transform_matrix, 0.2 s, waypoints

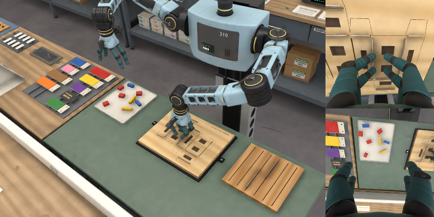R 379 -378 295, 0 0 -100, 0 100 0, 112, tips 19 -66 131, 19 66 131, -19 66 131, -19 -66 131. L 405 -16 44, -1 -5 -100, -8 -100 5, 15, tips 18 16 131, 19 -15 131, -19 -16 131, -19 16 131. Base. Camera 1202 594 1124, -55 -48 -68, -58 81 -10
right matrix: -1.000 0.000 -0.002 0.379 0.000 1.000 0.002 -0.378 0.002 0.002 -1.000 0.295; gripper: 0.112; thumb: 0.019 -0.066 0.131; index: 0.019 0.066 0.131; middle: -0.019 0.066 0.131; ring: -0.019 -0.066 0.131
left matrix: 0.997 -0.082 -0.006 0.405 -0.082 -0.995 -0.048 -0.016 -0.002 0.049 -0.999 0.044; gripper: 0.015; thumb: 0.018 0.016 0.131; index: 0.019 -0.015 0.131; middle: -0.019 -0.016 0.131; ring: -0.019 0.016 0.131
base: 0.000 0.000 0.000

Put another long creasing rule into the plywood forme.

right matrix: -1.000 0.000 -0.001 0.379 0.000 1.000 0.001 -0.378 0.001 0.001 -1.000 0.295
left matrix: 0.997 -0.082 -0.008 0.405 -0.082 -0.995 -0.051 -0.007 -0.004 0.051 -0.999 0.052; gripper: 0.005; thumb: 0.018 0.010 0.129; index: 0.019 -0.007 0.128; middle: -0.019 -0.007 0.128; ring: -0.019 0.007 0.128
base: 0.001 -0.001 0.000
